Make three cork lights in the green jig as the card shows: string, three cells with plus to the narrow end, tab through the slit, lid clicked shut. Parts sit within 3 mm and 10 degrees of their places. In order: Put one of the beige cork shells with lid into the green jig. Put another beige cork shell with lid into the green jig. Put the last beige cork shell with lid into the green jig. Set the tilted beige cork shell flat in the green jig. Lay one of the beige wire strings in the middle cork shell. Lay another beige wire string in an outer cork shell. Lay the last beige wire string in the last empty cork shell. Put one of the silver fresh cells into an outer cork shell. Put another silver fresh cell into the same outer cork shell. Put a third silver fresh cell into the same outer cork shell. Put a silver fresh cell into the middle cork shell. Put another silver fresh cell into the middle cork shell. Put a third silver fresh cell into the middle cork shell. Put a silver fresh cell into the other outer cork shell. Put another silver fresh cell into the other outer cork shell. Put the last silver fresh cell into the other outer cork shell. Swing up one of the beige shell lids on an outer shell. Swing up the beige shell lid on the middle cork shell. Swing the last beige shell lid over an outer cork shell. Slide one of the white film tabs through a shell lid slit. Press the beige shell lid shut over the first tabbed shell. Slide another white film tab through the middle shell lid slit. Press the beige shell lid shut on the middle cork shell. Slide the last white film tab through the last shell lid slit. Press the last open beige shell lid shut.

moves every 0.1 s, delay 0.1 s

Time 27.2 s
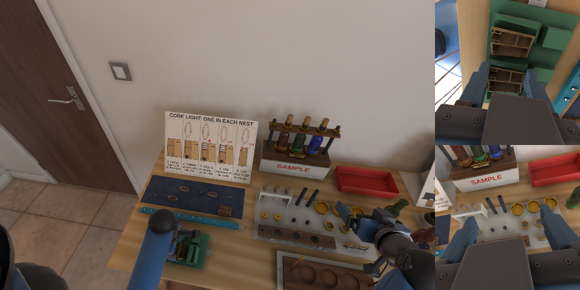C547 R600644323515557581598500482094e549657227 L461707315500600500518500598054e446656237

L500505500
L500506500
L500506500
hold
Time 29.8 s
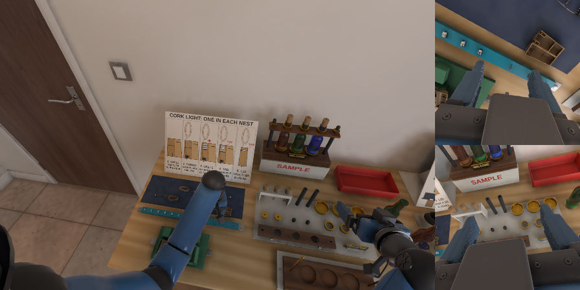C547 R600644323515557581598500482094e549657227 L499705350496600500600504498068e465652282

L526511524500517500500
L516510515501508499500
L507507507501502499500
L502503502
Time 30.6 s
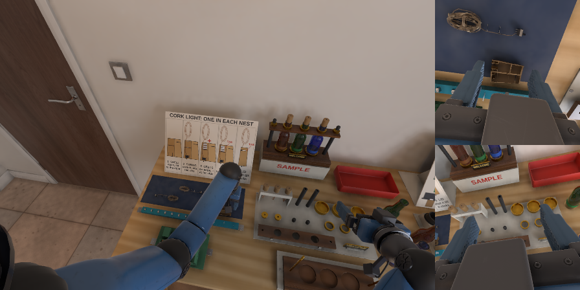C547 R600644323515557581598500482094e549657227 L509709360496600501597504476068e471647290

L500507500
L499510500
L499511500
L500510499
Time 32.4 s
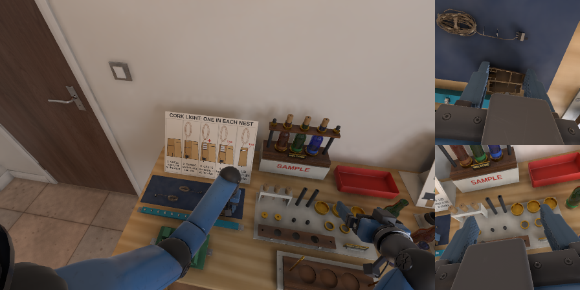C547 R600644323515557581598500482094e549657227 L509713360497600501597504477053e470647290

L488473483500482500500
L480481474500472499500
L474492466499463499500
L472498462499459499500
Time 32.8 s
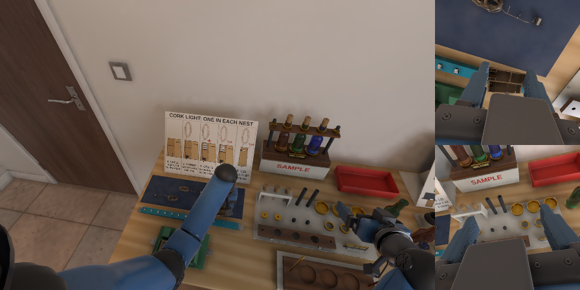C547 R600644323515557581598500482094e549657227 L502704351497600501600502509053e463653279

L472500462500458500500
L472500463500458500500
L472500463500459499500
L472500463500459499500
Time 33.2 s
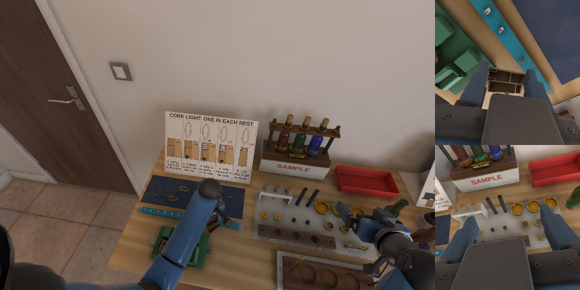C547 R600644323515557581598500482094e549657227 L490704335499600500575501567053e453657262

L473500463500460500500
L475503464500465500500
L479506467500472500500
L487508475500483500500
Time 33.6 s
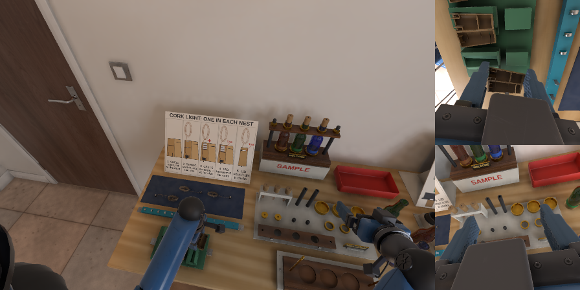C547 R600644323515557581598500482094e549657227 L478705319500600500528500596053e445657245

L495508484
L499505492500499501500
hold
hold
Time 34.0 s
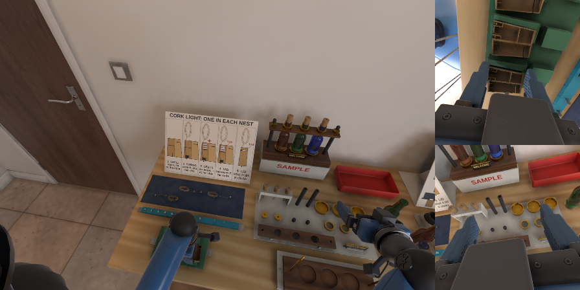C547 R600644323515557581598500482094e549657227 L476708313500600500518500598053e443657240

hold
L499502500
L499505499
L499506499
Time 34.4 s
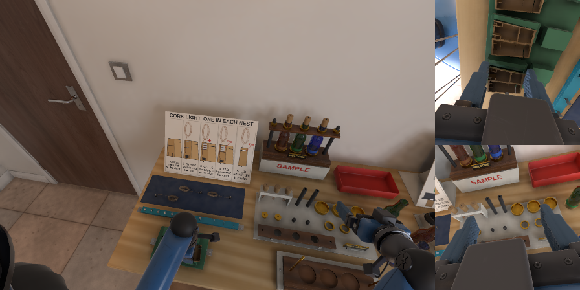C547 R600644323515557581598500482094e549657227 L476708313500600500518500598053e443657240

L500505499
L500503500
hold
hold
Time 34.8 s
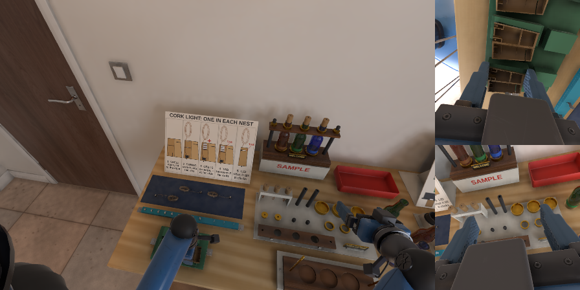C547 R600644323515557581598500482094e549657227 L476710312500600500518500598053e443657240

L500500500500500500510
L500500500500500500508
hold
hold
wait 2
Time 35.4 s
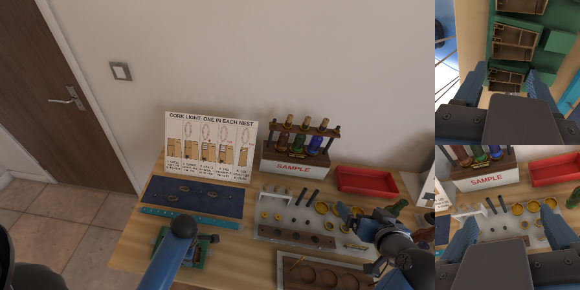C547 R600644323515557581598500482094e549657227 L476710312500600500518500598061e443657240

L500497500
L500492500
L494488501501500502500
L483485503501500507500
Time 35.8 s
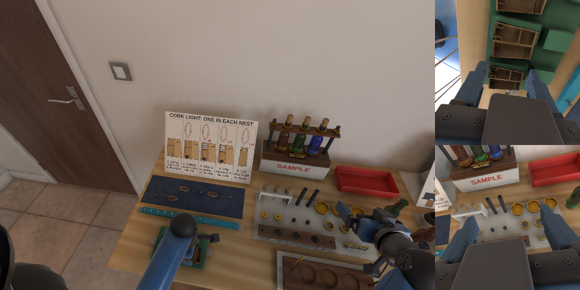C547 R600644323515557581598500482094e549657227 L475707313498600501518500598061e443657240

L470486505502500513504
L458491507503500518500
L453495507503500520500
L457497506503500518500
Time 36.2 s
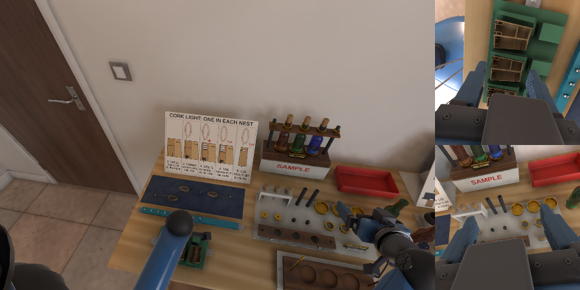C547 R600644323515557581598500482094e549657227 L458703315475597504518500598066e443657239

L468499505503500513500
L480503503501500507500
L490504501500500503500
hold
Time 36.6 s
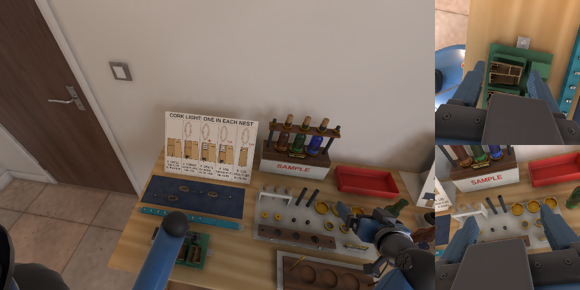C547 R600644323515557581598500482094e549657227 L449703317463593506518500598065e444656238

L499501500
hold
L500500500
L500502500501500501500
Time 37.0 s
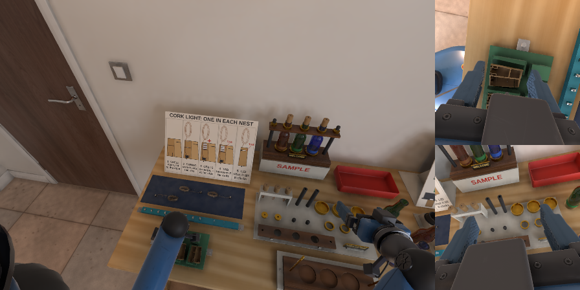C547 R600644323515557581598500482094e549657227 L448704317463593506518500598065e443656238

L499507500501500504500
L498510500501500505500
L497510501
L497507501
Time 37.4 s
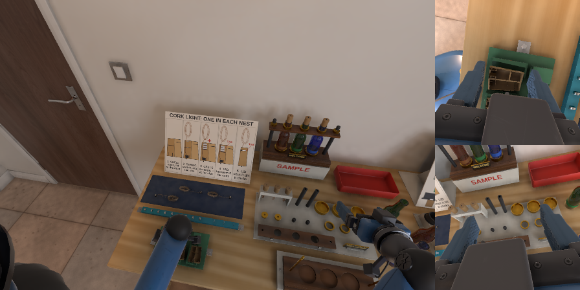C547 R600644323515557581598500482094e549657227 L448707317458591508518500598065e443656238

hold
hold
L500500499500500500484
hold
hold
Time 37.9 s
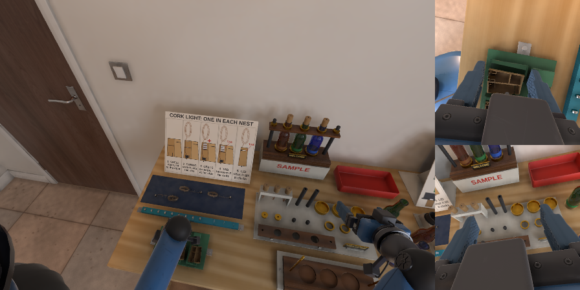C547 R600644323515557581598500482094e549657227 L447708317458591507518500598065e443656238

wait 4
L500499500500500500495
hold
hold
hold
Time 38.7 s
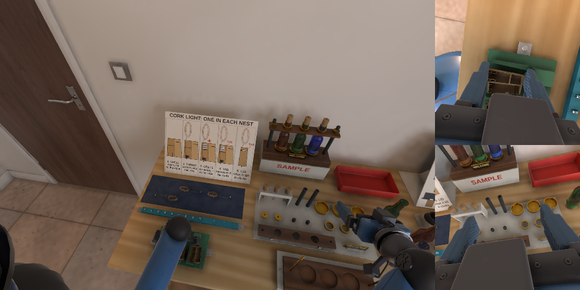C547 R600644323515557581598500482094e549657227 L447708317458591507518500598053e443656238

L500497500500500498500
L500495501499500496500
L498496501498500489500
L497499501497500483500
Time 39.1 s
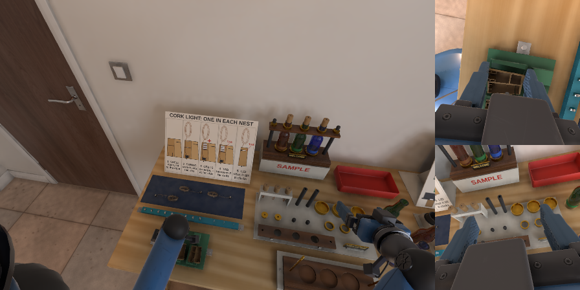C547 R600644323515557581598500482094e549657227 L447707317466594506518500598053e444656237

L497501501497500480500
L498501502497500480500
L499500502497500484500
L499500501498500488500
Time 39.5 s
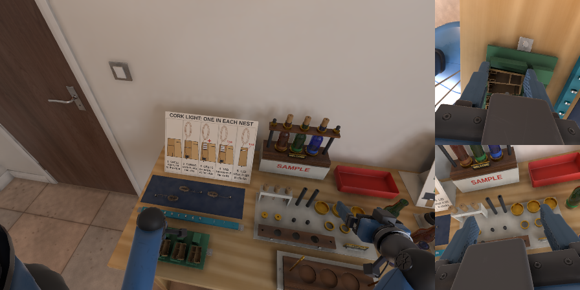C547 R600644323515557581598500482094e549657227 L446707318494600501518500598053e449656238

L499500500499500494500
hold
L500500500500500500500
hold
L500500500
L500503499
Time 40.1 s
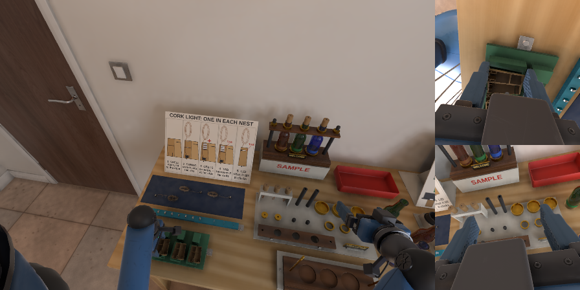C547 R600644323515557581598500482094e549657227 L446707318500600501518500598053e450657238

L500505499
L500506499
L500506500
hold
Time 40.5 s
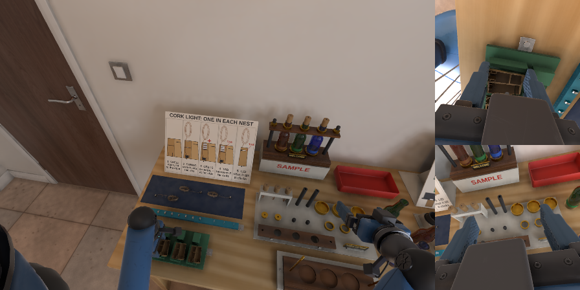C547 R600644323515557581598500482094e549657227 L446709318500600501518500598053e450656238

hold
hold
L500500500
L500501500500500500510
L500500500500500500508
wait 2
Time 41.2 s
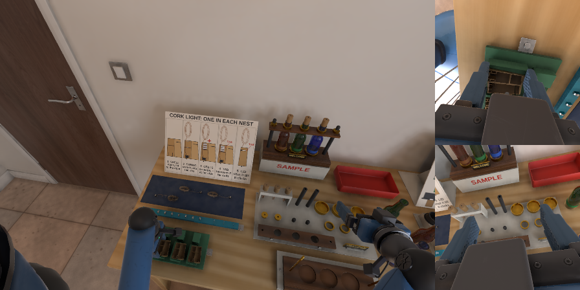C547 R600644323515557581598500482094e549657227 L446710318500600500518500598053e450656238

hold
hold
L500499499
L500494499
L501488503
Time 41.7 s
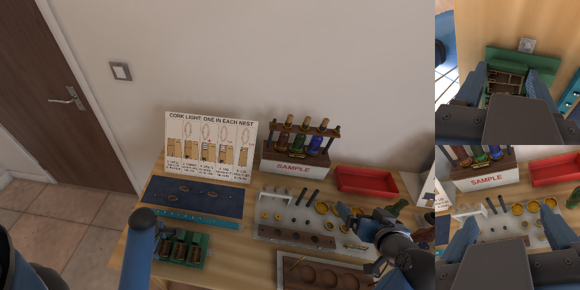C547 R600644323515557581598500482094e549657227 L446710318500600500518500598061e450656238

L507486516
L513488531499501499478
L517493543
L520498549
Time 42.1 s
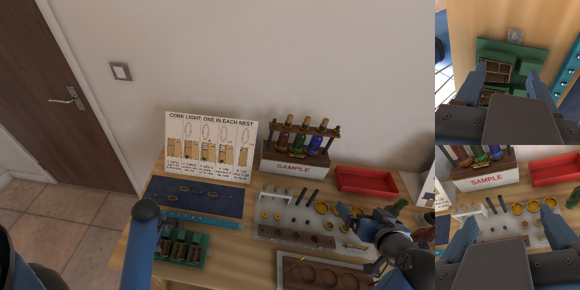C547 R600643323515557581598500482094e549657227 L450704327500600500519500598061e449658251

L521500550
L521499551
L521499550501501499500
L521499550
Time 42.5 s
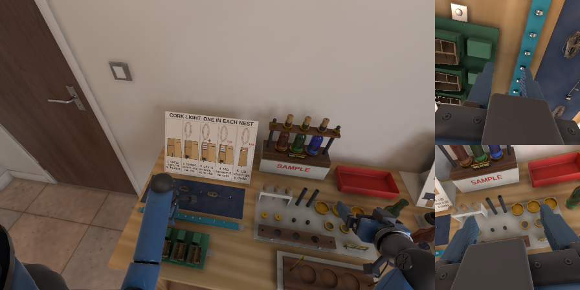C547 R600644322515557581598500482094e549657227 L459704349500600499519501598039e451656273

L520500550
L520502550500501500500
L518508545
L516513538
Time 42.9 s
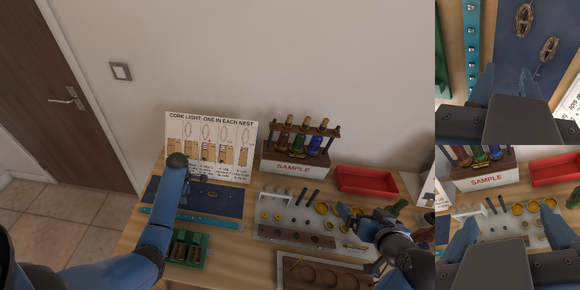C547 R600644323515557581598500482094e549657227 L468705371501600499520501598039e456647295

L510513526
L505510515
L502506505
hold
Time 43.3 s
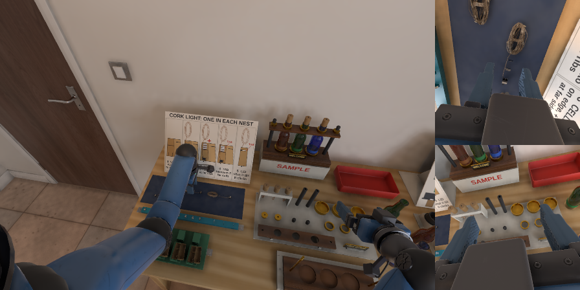C547 R600644322515557581598500482094e549657227 L472711381501600499520501598039e458642303

hold
hold
L494503502501501500500
L487506504501503500500
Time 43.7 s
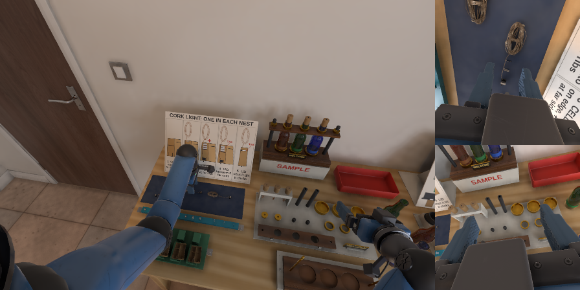C547 R600644323515557581598500482094e549657227 L472711381501600500521500598039e457642303

L482509505500504500500
L481511505500504500500
L487511503500503500500
L494510501
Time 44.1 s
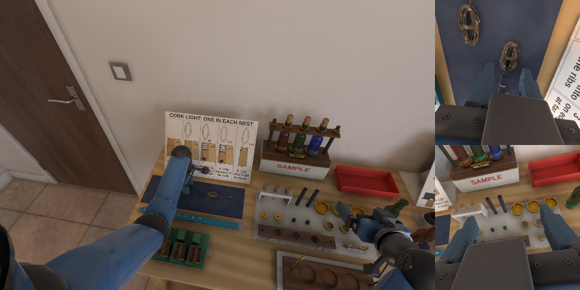C547 R600644323515557581598500482094e549657227 L465715383501600500526500597039e455641306

L499506500
L500502500
hold
L500500500500500500482
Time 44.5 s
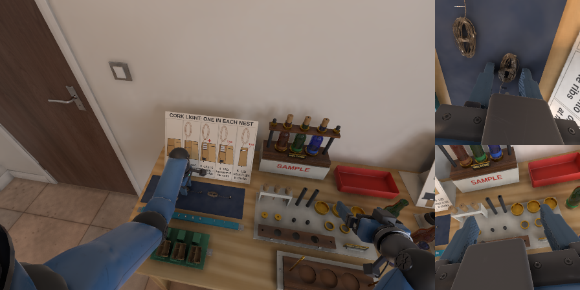C547 R600644323515557581598500482094e549657227 L464717384501600500527500596039e455641306

hold
hold
hold
hold
hold
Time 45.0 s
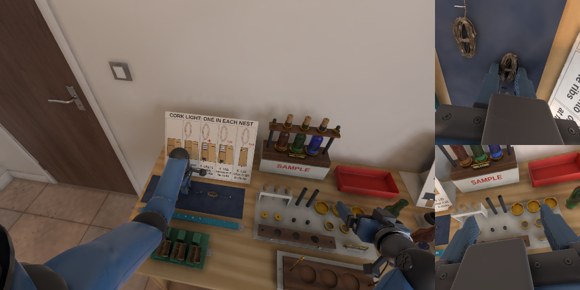C547 R600644323515557581598500482094e549657227 L464717384501600500527500596026e455641306

hold
L500500500500500500495
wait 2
L500494500
L500486499500501500500
L500477493500506500500
L500472483500514500500
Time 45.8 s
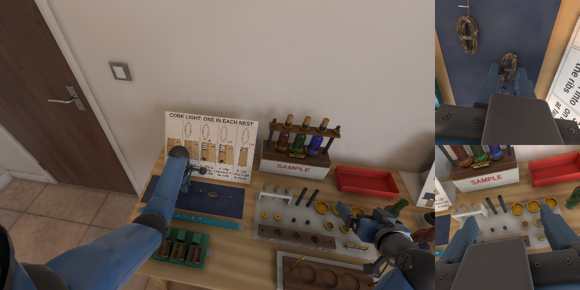C547 R600644322515557581598500482094e549657227 L464712382501600500530500595026e454643303

L501480469500525500500
L502491457500534500500
L502498452500539500500
L501499452499540500500
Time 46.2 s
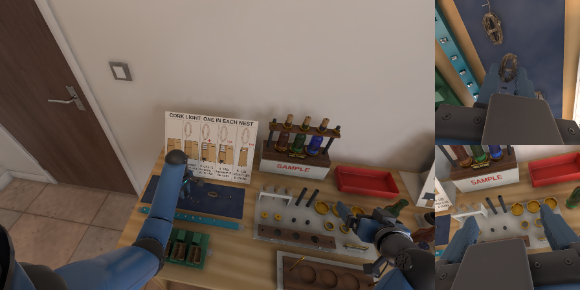C547 R600644323515557581598500482094e549657227 L464706366501600501570499572026e453651286

L501500452499540500500
L501500452500539500500
L502500452500539500500
L501500453500538500500
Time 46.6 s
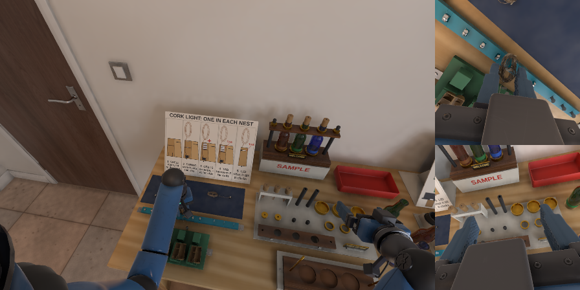C547 R600644323515557581598500482094e549657227 L465706345501600500598499519026e451657266

L500502456500532500500
L499504462499524500500
L498505472499513501500
L498505483500505500500
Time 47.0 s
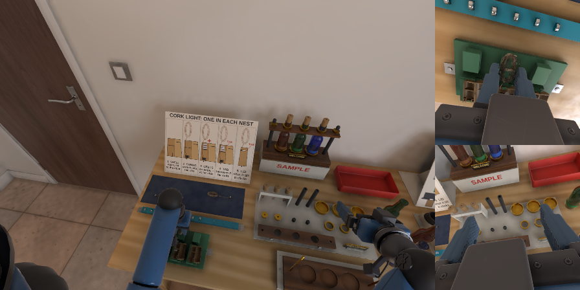C547 R600643323515557581598500482094e549657227 L464707329500600500599500483026e448658251

L499503493500501500500
hold
L500500500
hold
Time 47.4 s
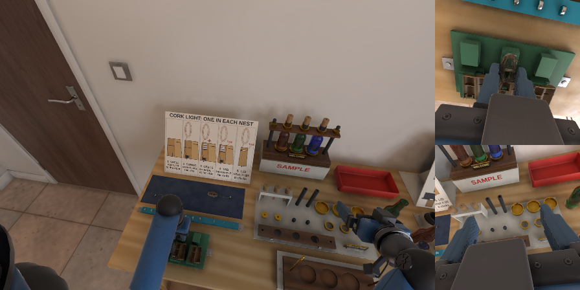C547 R600644323515557581598500482094e549657227 L464708327500600500598500482026e448658249

hold
L500502500
L500504500
L500506500
L500507500
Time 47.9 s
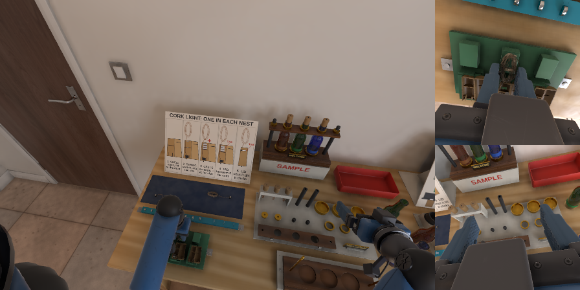C547 R600644323515557581598500482094e549657227 L464710327500600500598500482026e448658249

hold
L500502501
hold
L500501501
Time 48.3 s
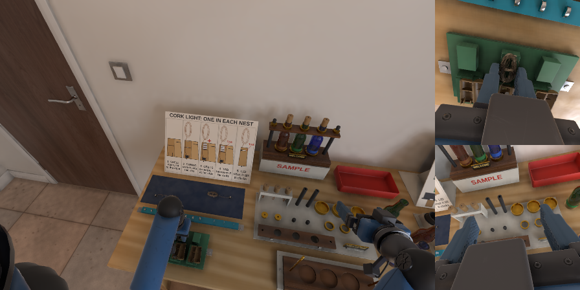C547 R600644323515557581598500482094e549657227 L464711327500600500598500482026e448658249

hold
hold
L500500500500499500510
L500500500500499500508
hold
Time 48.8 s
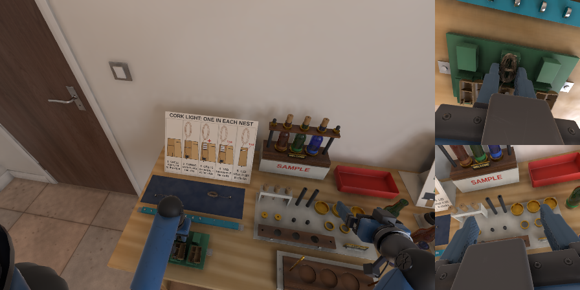C547 R600644323515557581598500482094e549657227 L464711327500600500599500483026e448658249

hold
hold
hold
hold
hold
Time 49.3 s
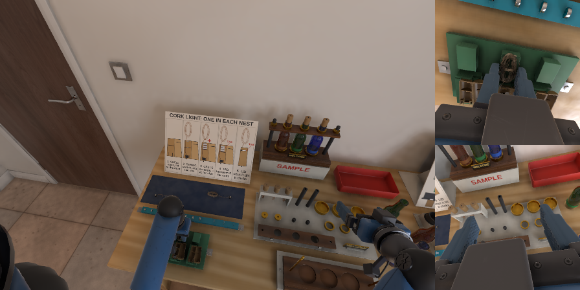C547 R600644323515557581598500482094e549657227 L464711327500600500599500483034e448658249

L500499500
L500494500
L499488502500502500500
L495484510500511500500
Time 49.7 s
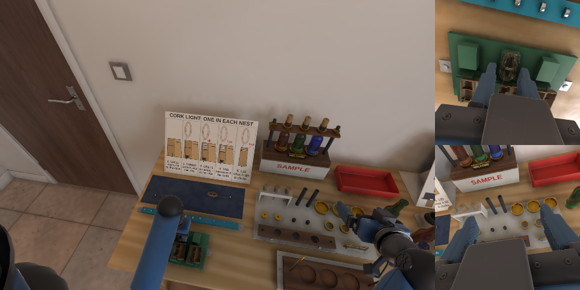C547 R600644323515557581598500482094e549657227 L464709327500600500598500482034e448658250

L491484520500522500506
L487490528500531500500
L484497534500537500500
L482500536500539500500
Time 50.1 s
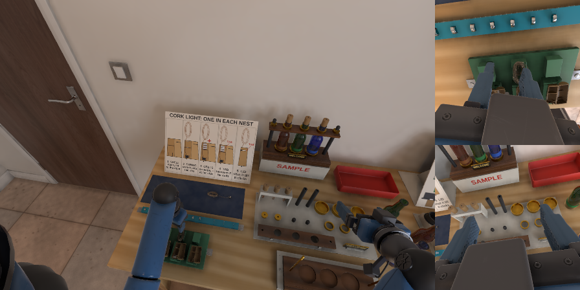C547 R600644323515557581598500482094e549657227 L459704339500600500582500442040e450658260

L482500536500540500500
L482500535500540501500
L482499535500540501500
L482500536501540500500
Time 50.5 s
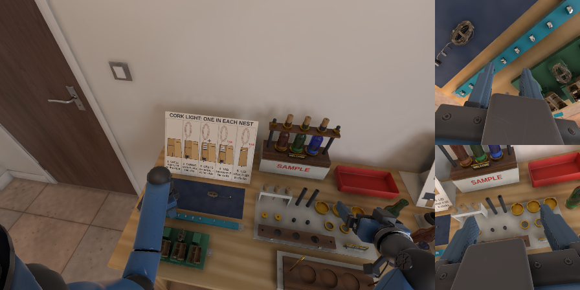C547 R600644323515557581598500482094e549657227 L451704354499600499534499406040e449655276

L482502537501538500500
L483508535501531501500
L485513532500523501500
L489513523500512500500
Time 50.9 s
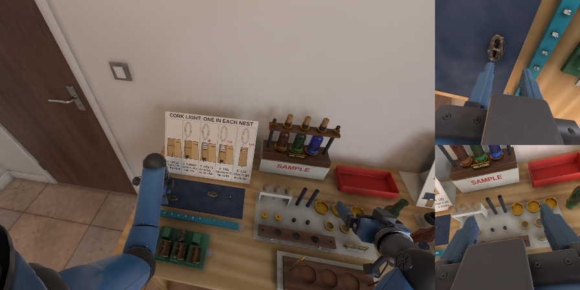C547 R600644323515557581598500482094e549657227 L443708370499600499487499401040e447650290

L493510513501504500500
L497505505
hold
hold
